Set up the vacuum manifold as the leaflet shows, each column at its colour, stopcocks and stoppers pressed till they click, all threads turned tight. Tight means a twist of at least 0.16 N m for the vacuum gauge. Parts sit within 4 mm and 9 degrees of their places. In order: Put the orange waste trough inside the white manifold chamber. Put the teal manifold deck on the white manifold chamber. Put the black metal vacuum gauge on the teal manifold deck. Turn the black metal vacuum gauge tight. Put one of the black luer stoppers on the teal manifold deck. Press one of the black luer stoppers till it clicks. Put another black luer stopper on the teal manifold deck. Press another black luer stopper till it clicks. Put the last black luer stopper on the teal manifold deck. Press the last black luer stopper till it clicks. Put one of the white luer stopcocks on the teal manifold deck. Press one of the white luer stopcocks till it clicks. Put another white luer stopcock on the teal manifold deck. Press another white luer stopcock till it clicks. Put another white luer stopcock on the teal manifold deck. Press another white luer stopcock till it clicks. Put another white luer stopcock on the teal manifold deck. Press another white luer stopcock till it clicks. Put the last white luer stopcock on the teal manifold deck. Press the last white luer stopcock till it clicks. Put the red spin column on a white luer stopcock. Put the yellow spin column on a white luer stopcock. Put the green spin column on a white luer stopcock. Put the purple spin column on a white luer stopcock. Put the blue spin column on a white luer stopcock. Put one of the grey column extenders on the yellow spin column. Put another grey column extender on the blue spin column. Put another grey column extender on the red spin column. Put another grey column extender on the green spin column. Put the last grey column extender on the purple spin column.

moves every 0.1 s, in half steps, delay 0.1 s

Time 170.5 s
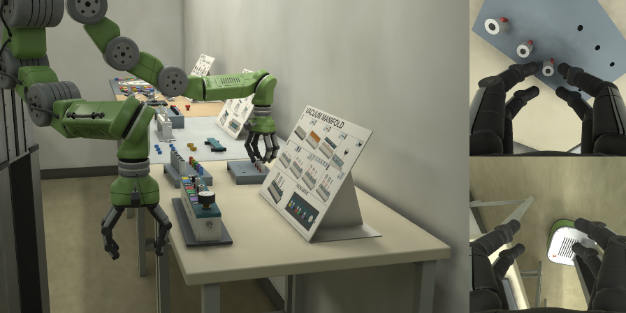C514 R454617523500600500402500479068t518458646i518542646m482542646r482458647e401554578 L523624736500600500424500565023t518519646i518481647m482481647r482519647e450555711

Li500505500m500505500r500495500
Lt500495500i500506500m500505500r500495500
Lt500495500m500505500r500495500
Lt500499500i500502499m500502499r500498499
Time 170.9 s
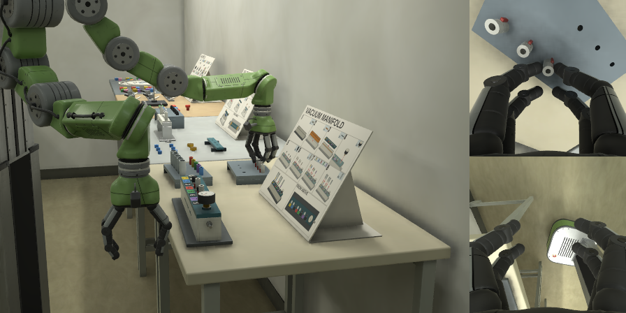C514 R454617523500600500402500479068t518458646i518542646m482542646r482458647e401554578 L523624736500600500424500565011t518514647i518486647m482487647r482513647e450555711

Lt500497498i500507496m500505497r500494497
Lt500495497i500510495m500507496r500493496
L497496499
L497488499t500493498m500505499r500495499
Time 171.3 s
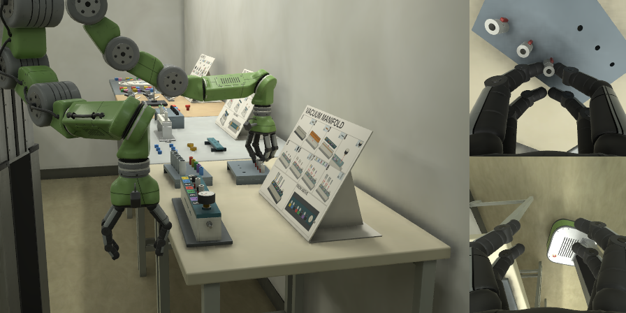C514 R454617523500600500402500479068t518458646i518542646m482542646r482458647e401554578 L523624736500600500424500565009t518513646i518488646m482493644r482507644e450555711

L497478499i500508498
L498470501
L494462490
L485456471
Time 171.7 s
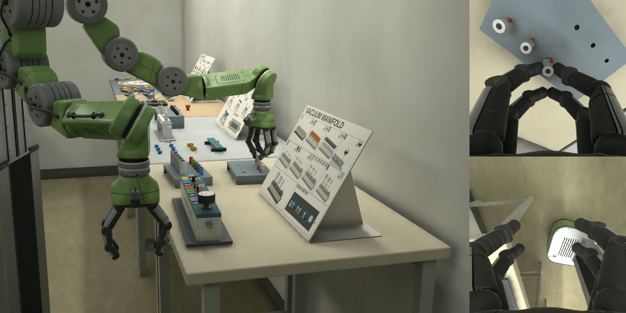C514 R454617523500600500402500479068t518458646i518542646m482542646r482458647e401554578 L523619736500600500424500565009t518512646i518488647m482493644r482507645e450555711

L475460447i500510496
L464470424
L457478409
L456482403
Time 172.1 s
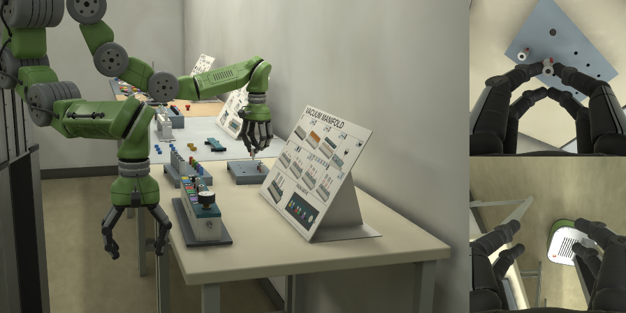C514 R454617523500600500402500479068t518458646i518542646m482542646r482458647e401554578 L517611724501600500424500565008t518512647i518488647m482493644r482507645e444559706

L455484401499502503500
L456484403
L456484403498502501500
L456484403
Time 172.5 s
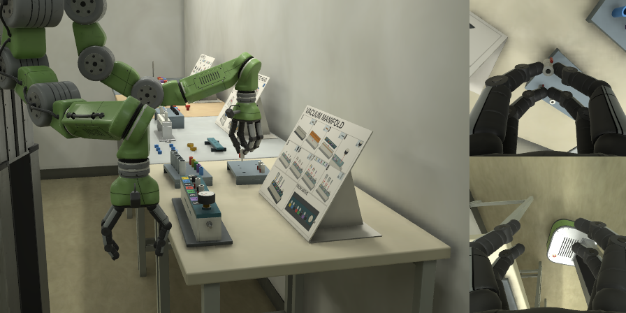C514 R454617523500600500402500479068t518458646i518542646m482542646r482458647e401554578 L508608702500600500424500565008t518512647i518488647m482493644r482507645e435564696

L454484404
L454484404
Re502502499 L456484403e471494471
L456484403
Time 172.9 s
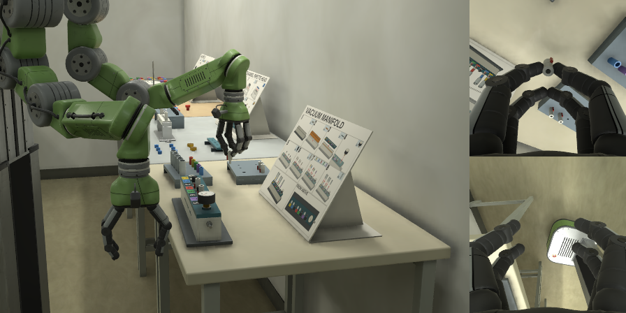C514 R454617523500600500402500479068t518458646i518542646m482542646r482458647e401554578 L499604681501600500425500566008t518512647i518488647m482493644r482507645e427566689

L457484405498502501500
L455484406
L455484406
L455484406
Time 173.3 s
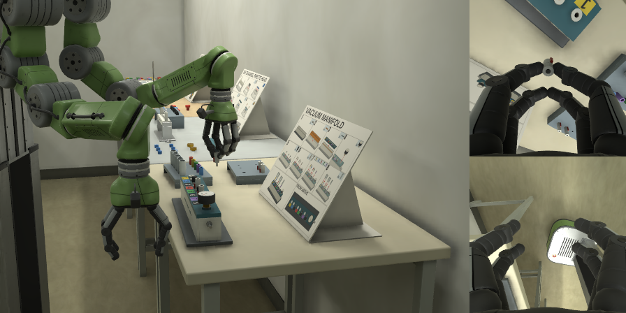C514 R454617522500600500402500479068t518458646i518542646m482542646r482458647e401554578 L490601660501600500425500566008t518512647i518488647m482493644r482507645e421564683

L458482406
L458484411
L463496422
L472514442
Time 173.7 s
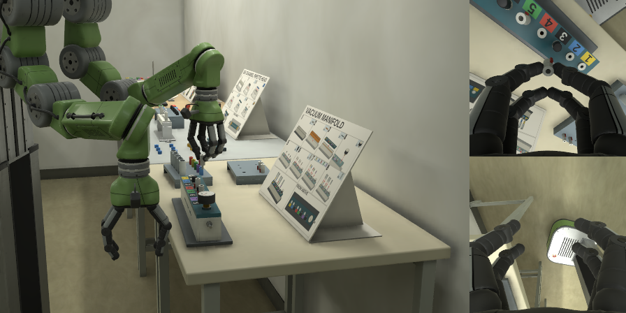C514 R454617522500600500402500479068t518458646i518542646m482542646r482458647e401554578 L482598640500600500425500566008t518512647i518488647m482493644r482507645e419563677

L483522468498502501500
L491518489
L497510499
L498506504
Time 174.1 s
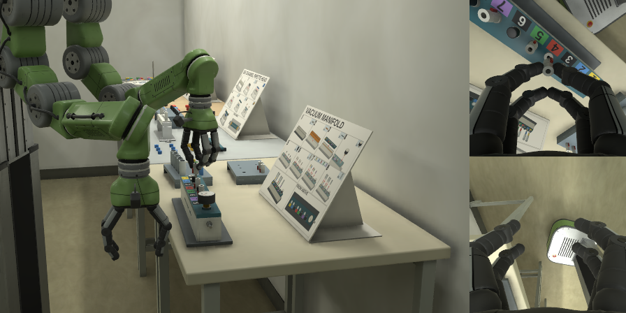C514 R454617522500600500402500479068t518458646i518542646m482542646r482458647e401554578 L479602633500600500426500567008t518512647i518488647m482493644r482507645e419566674

L498502504
hold
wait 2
L499500503
hold
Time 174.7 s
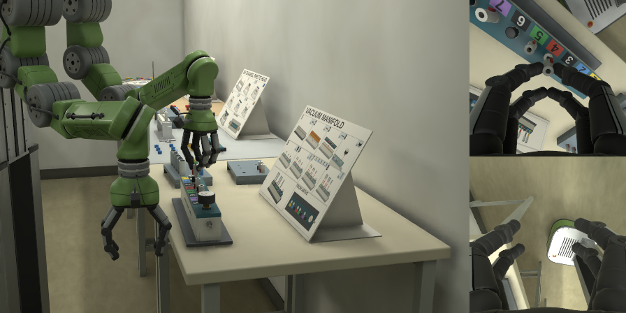C514 R454617522500600500402500479068t518458646i518542646m482542646r482458647e401554578 L479602633500600499426500567008t518512647i518488647m482493644r482507645e419567674

L499498505
hold
Lt500494497i500509497
L498500501
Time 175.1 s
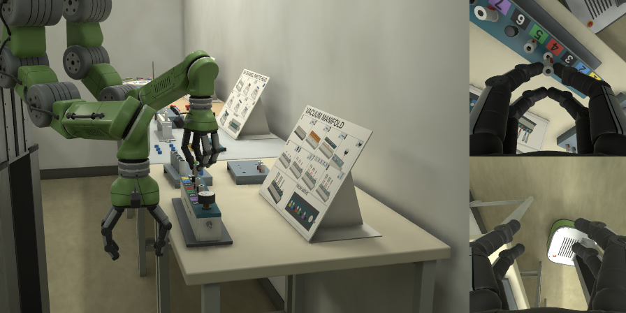C514 R454617522500600500402500479068t518458646i518542646m482542646r482458647e401554578 L479602634500600499426500567008t518512647i518488647m482493644r482507645e419567674

L498502501500502500500
L498508501500512500500
L500514500500520500500
L500516500500516500500e500502500
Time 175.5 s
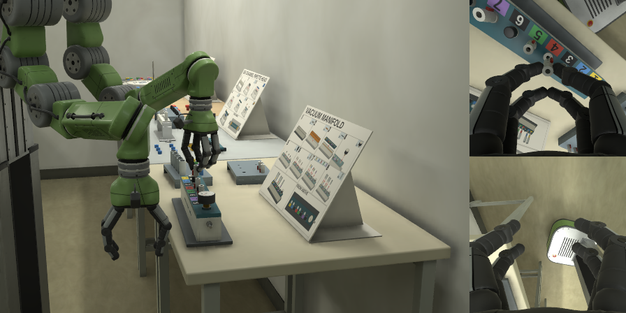C514 R454617522500600500402500479068t518458646i518542646m482542646r482458647e401554578 L479603634500600500428500570008t518512646i518488647m482493644r482507645e419567674

L498514501e498502501
L497512502e498504501
L498510504e497504502
L498512504
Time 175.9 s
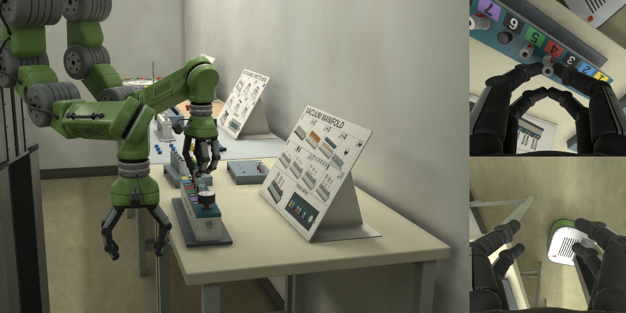C514 R454617522500600500402500479068t518458646i518542646m482542646r482458647e401554578 L479607633500600500433500575008t518512646i518488647m482493644r482507645e418568674

L498516501
L498510501
hold
hold
